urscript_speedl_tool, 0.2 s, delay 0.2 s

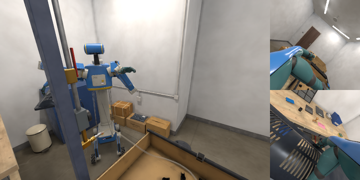R -765 343 963, 12 99 8, -92 14 -37, 96, tips 15 -23 117, 22 111 121, 4 113 122. L -71 157 913, -4 3 -100, -100 8 4, 96, tips 15 12 123, 21 -106 124, 4 -106 125. Base. Camera 552, -1 33 94, 100 3 0

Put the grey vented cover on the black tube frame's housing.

speedl(in_tool([0.000, 0.000, 0.000, 0.00, 0.00, 0.00]), a=5) # right
rq_move(0) # right
set_thumb([0.000, 0.000, 0.000]) # right
set_index([0.000, 0.000, 0.000]) # right
set_middle([0.000, 0.000, 0.000]) # right
speedl(in_tool([0.000, 0.000, 0.000, 0.00, 0.00, 0.00]), a=5) # left
rq_move(0) # left
set_thumb([0.000, 0.000, 0.000]) # left
set_index([0.000, 0.000, 0.000]) # left
set_middle([0.000, 0.000, 0.000]) # left
set_base([-0.004, 0.007, 0.33])
